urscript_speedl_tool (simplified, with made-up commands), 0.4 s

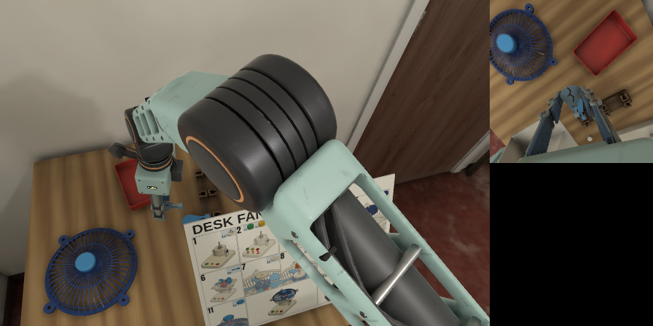R -162 705 381, -8 100 0, 3 1 100, 42. Base. Camera 807, 4 81 58, 100 -4 0

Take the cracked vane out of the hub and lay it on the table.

speedl(in_tool([0.066, -0.076, 0.150, 0.04, 0.01, -0.49]), a=5)
rq_move(188)
set_base([0.000, 0.000, 0.000])
